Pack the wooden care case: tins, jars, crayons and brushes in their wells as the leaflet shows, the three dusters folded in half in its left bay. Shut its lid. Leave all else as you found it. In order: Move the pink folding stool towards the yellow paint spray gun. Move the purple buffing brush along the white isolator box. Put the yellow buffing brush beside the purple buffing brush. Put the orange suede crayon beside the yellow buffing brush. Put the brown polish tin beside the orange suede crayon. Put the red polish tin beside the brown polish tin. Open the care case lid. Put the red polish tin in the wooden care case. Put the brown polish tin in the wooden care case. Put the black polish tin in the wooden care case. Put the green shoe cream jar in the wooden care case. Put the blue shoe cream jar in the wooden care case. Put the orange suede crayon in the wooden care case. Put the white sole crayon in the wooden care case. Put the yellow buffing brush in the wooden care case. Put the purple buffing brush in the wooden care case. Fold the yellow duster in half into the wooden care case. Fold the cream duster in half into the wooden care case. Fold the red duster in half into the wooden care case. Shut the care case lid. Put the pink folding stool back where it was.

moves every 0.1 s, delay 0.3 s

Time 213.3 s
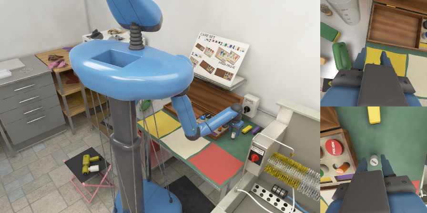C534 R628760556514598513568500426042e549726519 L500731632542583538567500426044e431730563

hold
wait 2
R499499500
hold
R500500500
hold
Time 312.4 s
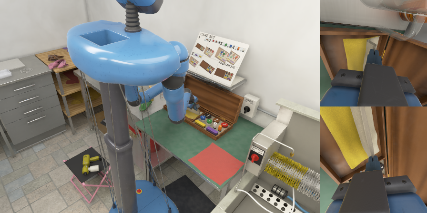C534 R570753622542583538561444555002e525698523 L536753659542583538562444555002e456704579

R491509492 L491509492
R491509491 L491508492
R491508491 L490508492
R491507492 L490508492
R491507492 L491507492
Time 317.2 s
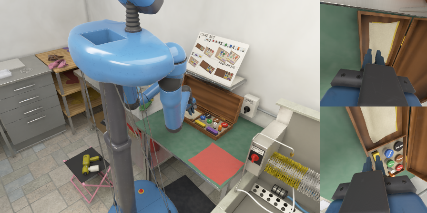C534 R560744593528594519577466554014e520702506 L531744633529594520577465554014e454706572

hold
hold
hold
hold
hold
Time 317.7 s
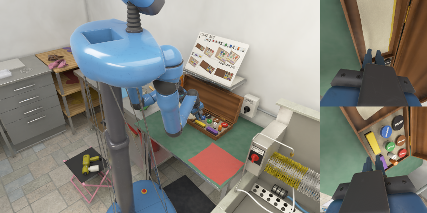C534 R570744580530594516583466544014e519702499 L546744624530594516583465544014e462706572

R500499495501504502536 L500499494501504502536
R500499490502508503500 L499499489502508503500
R500500485502511504500 L498499484502511505500
R500499482503513506500 L497499481503513506500
R501499481503514507500 L498499479503514506500
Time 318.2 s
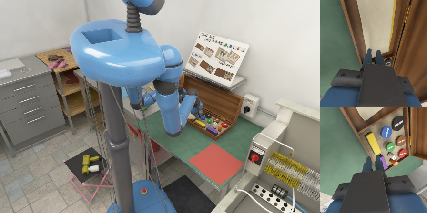C534 R570744579529594516585467541014e519702498 L545744622529594516585467540014e461706572

R501499481503514506500 L498499479503514506500
R501500482503514506500 L498499479503514506500
R501499482503514506500 L498499479503514506500
R500498482503514506500 L497499480503514507500
R500499482503514506500 L497499480503514507500
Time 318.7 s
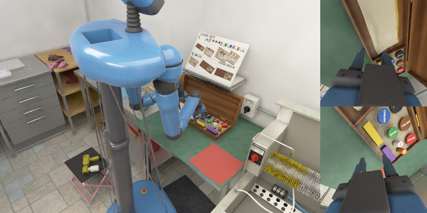C534 R570744571523596515595475519050e518704494 L544744613524596515595474519050e461706571

R501499482503514506500 L498499480503514506500
R501499482503514506500 L498499480503514506500
R501500482503514506500 L498499480503514506500
R500499482503514506500 L498499480503514506500
R500499482503514506500 L498499480503514506500
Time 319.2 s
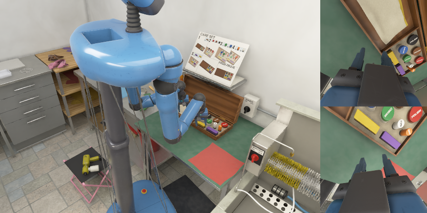C534 R570743561515598515599486491050e517705488 L543743602516598515599486491050e460706570

R502499483503514505500 L499499480502514506500
R503500483501515504500 L501500480501515504500
R505500483500515503500 L502500481500515503500
R506501483499515502500 L503501482499515502500
R506502483499516501500 L504501482499516501500
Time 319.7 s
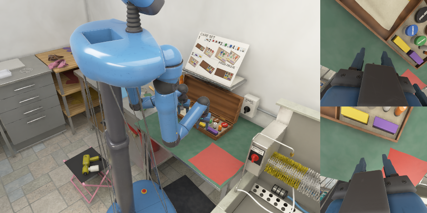C534 R571743551509598518593498464050e515706482 L542743591509598518593498464050e461706570

R506501483499516501500 L504501481499516501500
R506501483499515501500 L504501481499515501500
R505501483499515501500 L505501482499515501500
R505501483499516501500 L505501482499516501500
R506501483498516501500 L504501481498516501500
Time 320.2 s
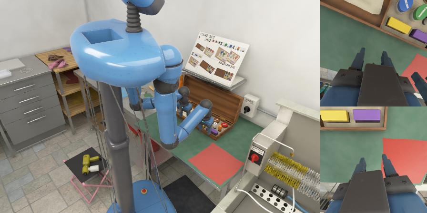C534 R574743541510598514579501438050e513706479 L544743580510598514579501438050e461706569

R506501483498515501500 L504501481498515501500
R506501483499515501500 L504501482499515501500
R506501484499515501500 L504501483499515501500
R503501491499509501500 L502501489499509501500
R501500497
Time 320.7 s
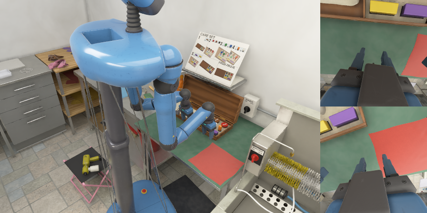C534 R578744531511599508555501416050e511706477 L547744569512599509555501416050e463706569

hold
hold
hold
hold
R499500500
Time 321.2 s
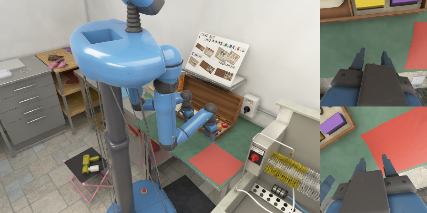C534 R579744528511599506545501411050e511706477 L548744565511599506545501411050e464706568

hold
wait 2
R502500493500507500500 L502500492500507500500
R505501486499514501500 L504501484499514501500
R506502484499516501500 L505502482499516501500
R507503484500516501500 L506503483500516501500
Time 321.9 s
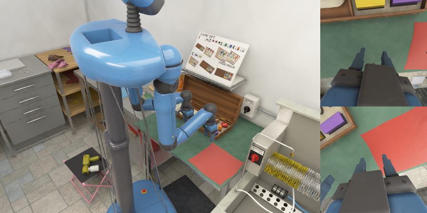C534 R579744527511599506544501410050e511706477 L548744565511599506544501410050e464706568

R507503485500515502500 L507503483500516502500
R506503485500515502500 L507503484500516502500
R507503486500516501500 L507503485500515502500
R507503486500516501500 L506503485500515502500
R507503485500515501500 L507502485500516501500
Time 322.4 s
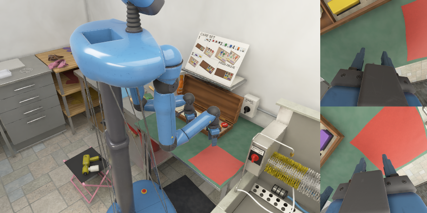C534 R583746519510600502516501401050e511706476 L551746555510599502515501401050e468706567

R506503485500515502500 L507503484500516501500
R506503486500516502500 L506503484500515502500
R507503486500516501500 L506503485500515502500
R507503485500515501500 L507503485500516501500
R506504485500515502500 L507503485500516501500
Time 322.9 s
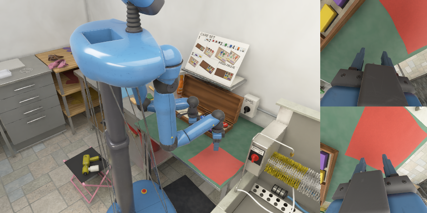C534 R587748510507600500482501402050e512706476 L555748546507600500482501402050e475704565

R507505485500516502500 L507505484500515502500
R508506484500516501500 L509506483500515502500
R510509482500515501500 L511509481500516501500
R512511481501515501500 L512511479500516501500
R513513480501516501500 L513512479501515501500
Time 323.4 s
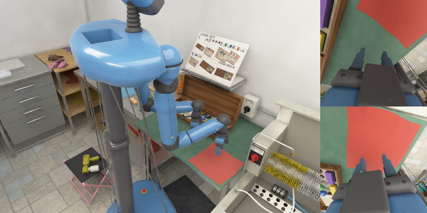C534 R591750503504600499456500410050e514706476 L559750538503600499457501410050e481703562

R512514480501516501500 L514513479501515501500
R512516481501514501500 L514516480501514501500
R512518482500511501500 L513518481501512501500
R510518486500507501500 L510518486500507500500
R507516491500503500500 L507517491
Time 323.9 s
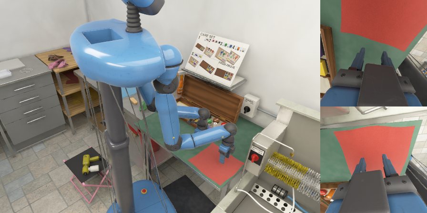C534 R597757492501600500432501427050e518706476 L566757527501600500432500427050e490699557

R503509496 L503510496
R500503499 L501502499500500500500
hold
hold
hold
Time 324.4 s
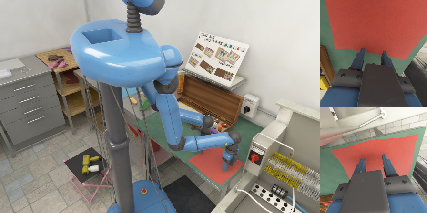C534 R601765486500600500426500433050e522705476 L571765521500600500426500433050e497695552

hold
R501501500 L500501500
R502502499 L501503499
R502503498 L502504498
R502504498 L502505498
R502505498 L501505498
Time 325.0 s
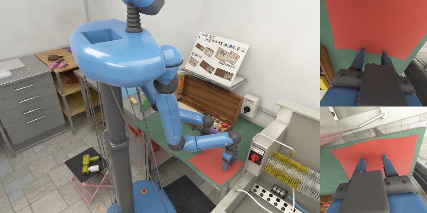C534 R601766486500600500426500433050e522705476 L571765522500600500426500433050e498695552

R502505498 L502504498
R502504498 L502504498
R502503499 L501503499
hold
hold
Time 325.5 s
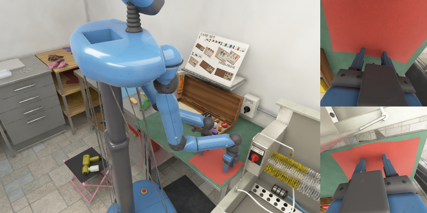C534 R603768485500600500426500433050e523705476 L572768521500600500426500433050e500694551

hold
R499501500 L499501500
R499502500 L500503500
R500502500 L500503500
hold
R500501500 L500500500
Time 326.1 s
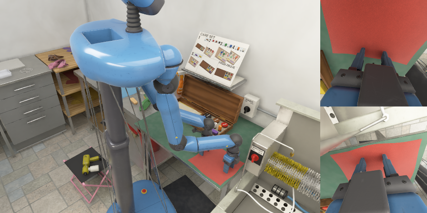C534 R603769485500600500426500433050e524705476 L572769520500600500426500433050e500693551

R500502500 L500501500
R500502500
R500503500
L500501500
hold
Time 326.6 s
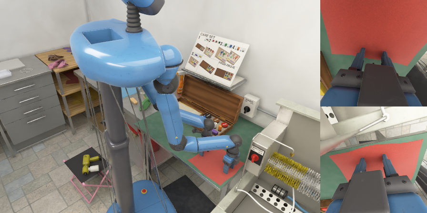C534 R603770485500600500426500433050e524705476 L572770520500600500426500433050e501693551

R500502500
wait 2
R500502500500500500490 L500502500500500500490
R500502500500500500490 L500501500500500500490
R500502500500500500490 L500501500500500500490
L500502500500500500490
R500503500500500500490 L500502501500500500490
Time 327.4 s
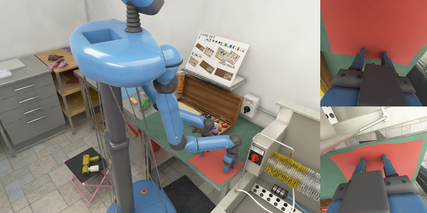C534 R603770485500600500426500433050e524705476 L572770520500600500426500433050e501693550

R500503500500500500490 L500501501500500500490
R500502500500500500490 L500501500500500500490
R500502500500500500490 L500501500500500500490
R500502500500500500490 L500501500500500500490
R499503500500500500490 L500502500500500500490
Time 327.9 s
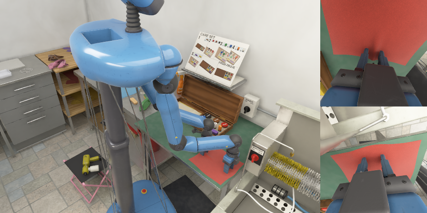C534 R603770485500600500426500433041e524705476 L572770520500600500426500433031e500693551

R499502500500500500490 L500502500500500500490
R500502500500500501490 L500501500500500500490
R500503500500500501490 L501501500500500500490
R500503500500500500493 L501502501500500500490
R500502500500500500494 L500502501500500500494
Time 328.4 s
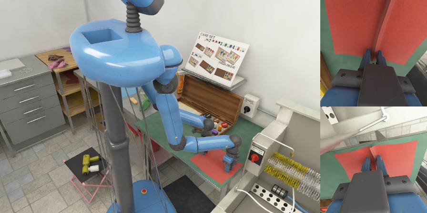C534 R603770485501600500426500433020e524705476 L572770520500600500426500433021e500693551

L500501500500500500494
hold
L501502500500500500495
hold
R501503500
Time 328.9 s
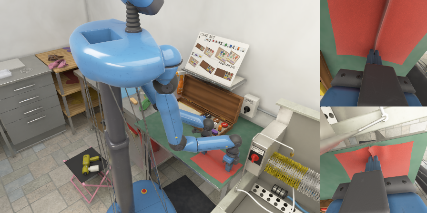C534 R603770485500600500426500433003e524705476 L572770520500600500426500433002e500693551

hold
R501502501
hold
R501503501
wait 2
L501503500
hold
L501502500
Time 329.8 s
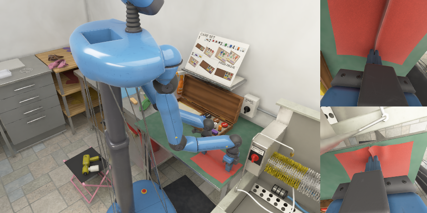C534 R603770485500600500426500433003e524705476 L572770520500600500426500433002e501693551

hold
hold
hold
hold
hold
hold
hold
hold
hold
hold
hold
hold
hold
hold
L501503500
hold
L501502500
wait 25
R501498500 L501498500
R501493500 L500493501
R501487500 L500486500
R500482501 L500483500
R499481500 L500481500
R499482500 L499481500
R500482500 L500482500
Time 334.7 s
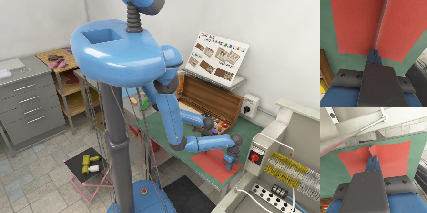C534 R603767485500600500426500433002e524705476 L572767520500600500426500433002e499694551

R500483500 L500483500
R500486500 L500486500
R500491500 L500491500
R500495500 L500495500
hold
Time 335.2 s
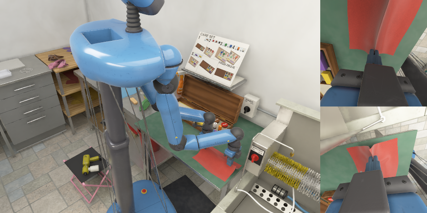C534 R603756485500600500426500433002e524705476 L572756520500600500426500433002e498694552

L500500500
hold
hold
hold
hold
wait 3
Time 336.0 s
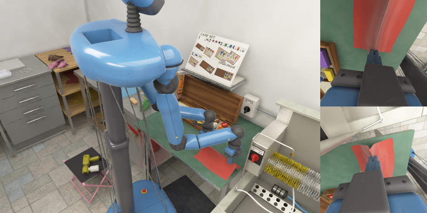C534 R603754485500600500426500433002e524705476 L572754520500600500426500433002e498694551

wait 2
R498491503502500498500 L498491503502500498500
R496482506504500496500 L496482506503500496500
R494474509505500494500 L493474509505500495500
R492470513505500494500 L491470512506500494500
R488474518505500494500 L488474518505500494500
R484481523504500495500 L485481523504500496500
R482489527503500497500 L482489527503500497500
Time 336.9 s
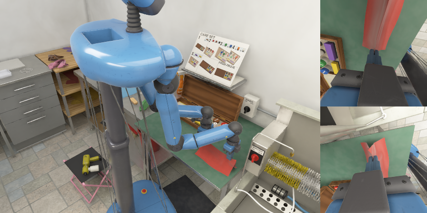C534 R601746488507600506426509433002e521705475 L570746523507600506426509433002e495696552

R481494529502500499500 L480495529503500498500
R480497529502500499500 L479497529502500499500
R479497529502500498500 L480497529502500499500
R479497529 L480497529502500499500
R480496529501500499500 L479497529502500499500
